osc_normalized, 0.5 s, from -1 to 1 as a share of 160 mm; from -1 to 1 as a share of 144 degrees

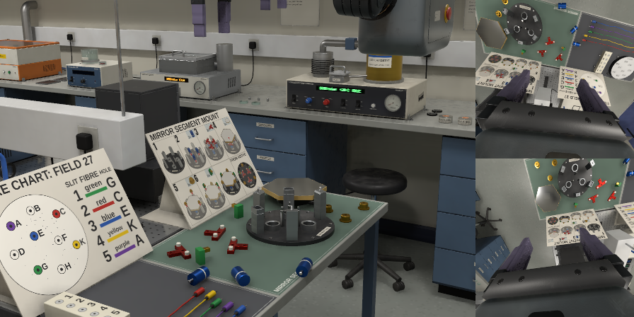R 392 1 610, 0 0 -100, 0 100 0, 94. L 340 413 573, 0 0 -100, 0 100 0, 94. Base. Camera -501 1704 695, 50 -82 -27, -86 -51 -2

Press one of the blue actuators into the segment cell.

[0.000, 0.000, 0.000, 0.000, 0.000, 0.000, -1.00, 0.000, 0.000, 0.000, 0.000, 0.000, 0.000, -1.00, -0.103, 0.440, -0.002]
